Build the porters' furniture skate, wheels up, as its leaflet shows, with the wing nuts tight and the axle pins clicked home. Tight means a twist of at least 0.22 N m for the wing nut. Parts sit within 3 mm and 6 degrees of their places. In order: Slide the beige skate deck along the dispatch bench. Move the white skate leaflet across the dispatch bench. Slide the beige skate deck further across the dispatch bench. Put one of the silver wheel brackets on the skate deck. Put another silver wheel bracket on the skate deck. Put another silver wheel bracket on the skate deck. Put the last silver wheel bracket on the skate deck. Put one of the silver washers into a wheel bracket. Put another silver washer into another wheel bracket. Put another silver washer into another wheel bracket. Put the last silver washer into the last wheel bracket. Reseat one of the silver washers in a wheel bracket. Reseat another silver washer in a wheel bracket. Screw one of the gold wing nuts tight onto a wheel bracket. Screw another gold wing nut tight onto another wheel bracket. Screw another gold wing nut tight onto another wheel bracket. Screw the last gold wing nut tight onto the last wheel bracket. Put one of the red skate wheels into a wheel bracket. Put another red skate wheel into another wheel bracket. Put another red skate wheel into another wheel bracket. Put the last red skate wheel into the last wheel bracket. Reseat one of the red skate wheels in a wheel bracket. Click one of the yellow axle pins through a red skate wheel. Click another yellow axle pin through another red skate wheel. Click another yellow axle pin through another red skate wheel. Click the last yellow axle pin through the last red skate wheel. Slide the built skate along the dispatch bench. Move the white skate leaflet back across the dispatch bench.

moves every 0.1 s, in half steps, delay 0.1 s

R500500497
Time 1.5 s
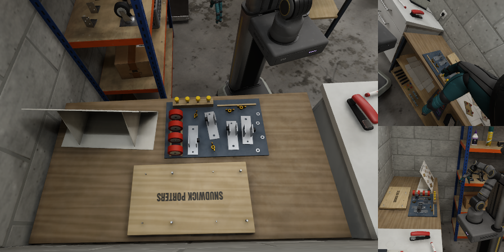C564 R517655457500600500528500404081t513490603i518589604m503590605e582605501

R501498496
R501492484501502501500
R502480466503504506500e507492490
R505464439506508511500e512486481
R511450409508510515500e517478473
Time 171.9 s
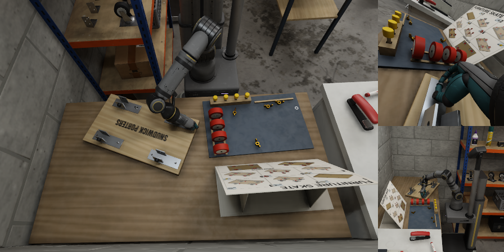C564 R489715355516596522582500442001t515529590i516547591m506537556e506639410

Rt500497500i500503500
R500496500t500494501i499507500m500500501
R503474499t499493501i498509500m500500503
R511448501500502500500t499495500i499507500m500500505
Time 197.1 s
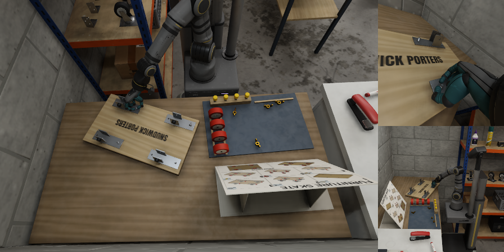C564 R425715377509596473405500469004t515526591i515549591m505537556e498629441

hold
R500502500500498500500t500502499i500498499
Rt499500500i500499500
Rt500499500i500501500
R499500497500500500500t500498500i500502500
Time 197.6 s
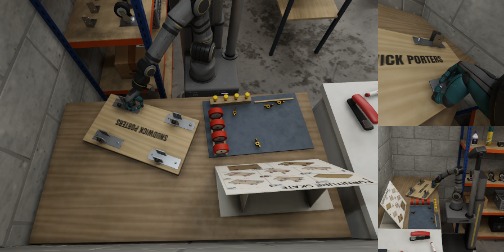C564 R425715377509596473405500469005t515526591i515549592m505537556e498629441

Rt500497500i499503500
R499496497t500493501i499509500m500500503
R501478498t499495500m500500504
R506452497m500500505
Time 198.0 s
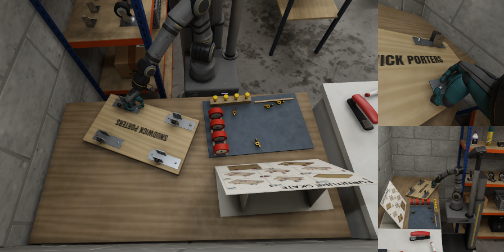C564 R425715377509596473405500469012t515521591i514555592m505536558e498629441

R523420490502496501500
R546398481505490503500m500500502
R581404470511482506500
R612426459514474507500e542504554
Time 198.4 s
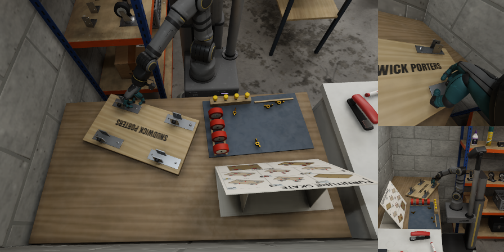C564 R429704375509596475406500466016t514520591i514559592m505536562e500629447

R637456450515470510500e539504543
R649478445517466511500
R654492443517466511500
R657498442518464509500
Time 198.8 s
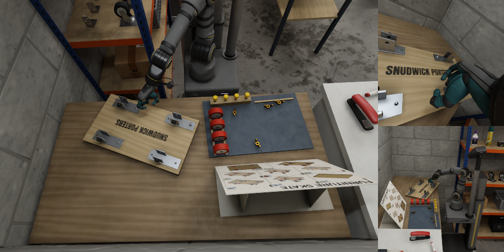C564 R449697368507598483412498452016t514520591i514559592m505536562e506630455

R657500442518464509500
R658504443518464509500
R653518445515466510500
R640538449513468509500
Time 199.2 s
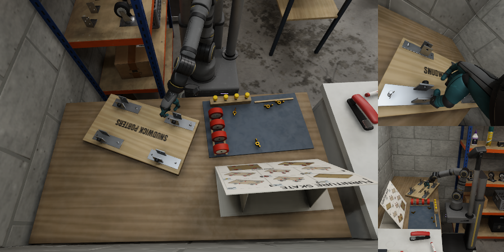C564 R472697360504600494422499437016t514520591i514559592m505536562e508630455

R608564462510476507500
R572578474507482504500
R539566486
hold
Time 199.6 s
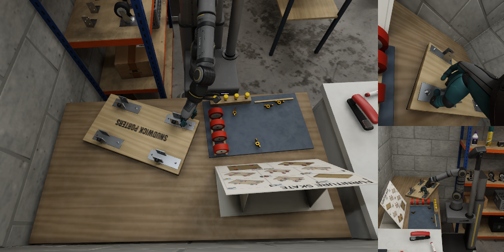C564 R488706354500600500431499428016t514520591i514559592m505536562e507629449

R506518497
hold
hold
hold
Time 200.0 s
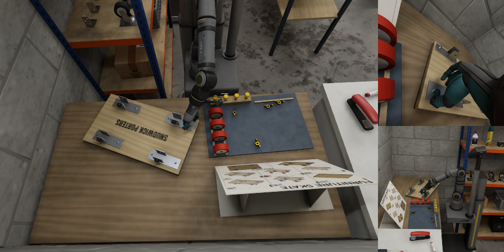C564 R490709354500600500432500427016t514520591i514559592m505536562e507629446

hold
hold
hold
R496500498
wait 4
R500504500t501505500i501495500
R500508500
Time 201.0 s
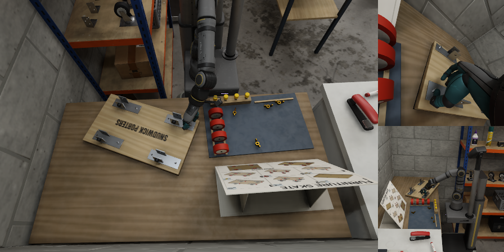C564 R490709354500600500432500427016t514520591i514559592m505536562e507629446

R500514500i500495500
R500514500i500496500
R500514500t500501500
R500512500502500501500t500502500
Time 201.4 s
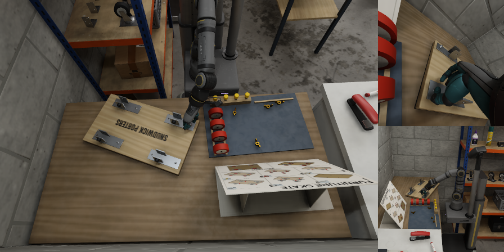C564 R490711354500600500432500427008t515524591i515553592m505536562e506629445

R498516499t500499499i500498499
R497518501t500504498i501495498m500500499
R494516503t500499500i500499500m500500501
R491512509t500503499i500497499m500500499
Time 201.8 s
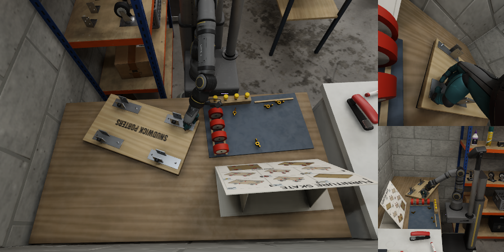C564 R490713354500600500432500427005t515526590i515550591m505536562e506629444

R487508511t500500501i499503501m500500501
R484504514
R481500515
R481498515
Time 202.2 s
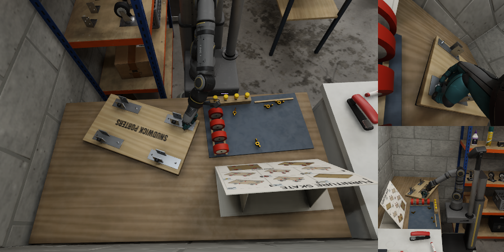C564 R488715355500600500432500427004t515527590i515551591m505536562e506629444

hold
hold
hold
R497500501
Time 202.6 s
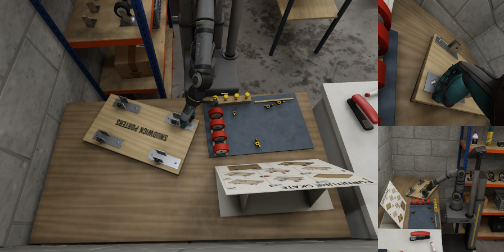C564 R486714357500600500432500427005t515527590i515552592m505536562e507629446

hold
hold
R498486499t500497500i500503500
R501472498t499492501i499508500
R505462494t499491501i499508500
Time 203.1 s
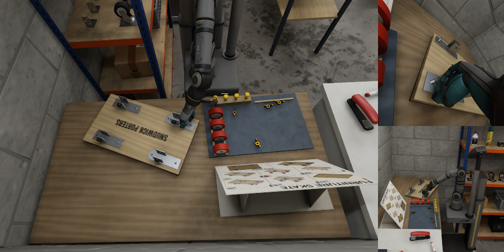C564 R486713358500600500432500427009t514524591i515555592m505536562e507629447

R510464489
R510474489t500497499
hold
hold
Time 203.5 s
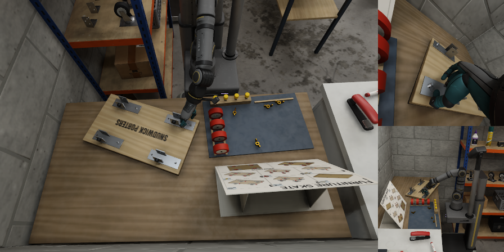C564 R487709356500600500432500427018t514518591i514560592m505536562e507629448

hold
hold
R496516498498490499500t500502500i500497500
R495532497498480499500i500497499
R494534499498480499500t500509498i501492497m500500498
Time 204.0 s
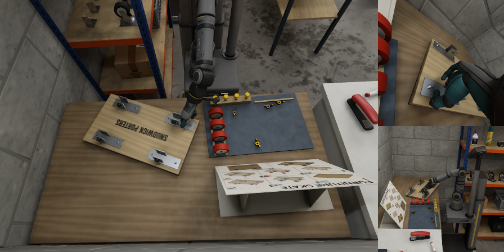C564 R487709356500600500433500426018t514518590i514560592m505536562e507629448

R496522498t500502500i500499500m500501500
Rt501505499i501495499m500500499
Rt500498501i499502501m500500501
hold
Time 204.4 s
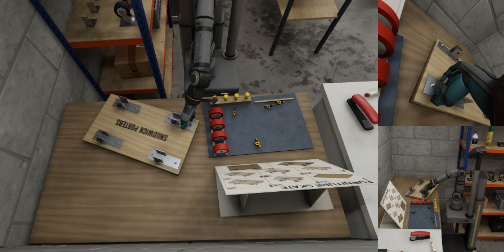C564 R487713356500600499439500421010t514523590i515555591m505537562e507629448

hold
R500506500502498501500
R500514500
R500520500
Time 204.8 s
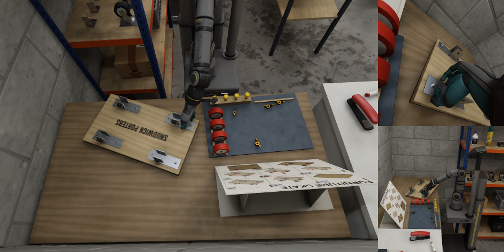C564 R487713356500600500440500420013t514522590i514557591m505536562e507629447

R500522500
R500516500
hold
hold
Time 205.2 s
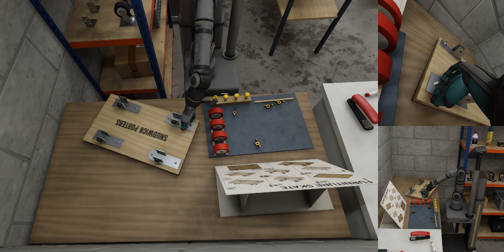C564 R487716356500600500440500420013t514521590i514557591m505536562e506629446

Ri500500501
hold
Ri500501501
Rt500502500i500498501
Rt500505500i500496500
R498502499500498500500t501505500
Ri501495500
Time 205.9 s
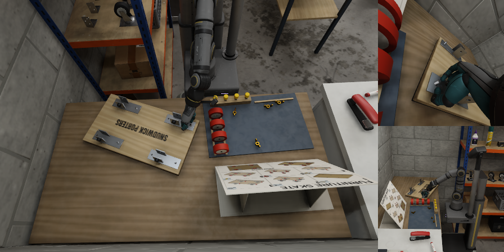C564 R487716356500600500440500420008t514525590i515554591m505536562e506629446

Ri500496501
Rt500501500i500496501
Rt500502500i501496500
Rt500498500i500499500
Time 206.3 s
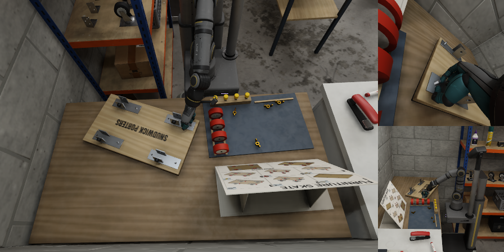C564 R487716356500600500441499419004t515526591i515550592m505536562e506629446

Rt500501499i500498499m500500498
Rm500500497
Rt500503499i500498499
Ri500497499m500500497
hold
